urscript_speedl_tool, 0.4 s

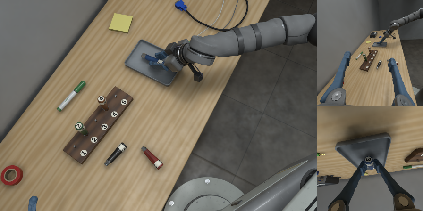R -25 918 534, -54 78 32, -51 0 -86, 22. L -226 698 23, 14 25 96, 92 34 -22, 124. Camera 958, -2 93 37, 100 2 0

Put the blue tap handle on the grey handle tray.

speedl(in_tool([0.010, 0.002, 0.014, 0.00, 0.00, 0.00]), a=5) # right
rq_move(214) # right
speedl(in_tool([0.000, 0.000, 0.000, 0.00, 0.00, 0.00]), a=5) # left
rq_move(0) # left
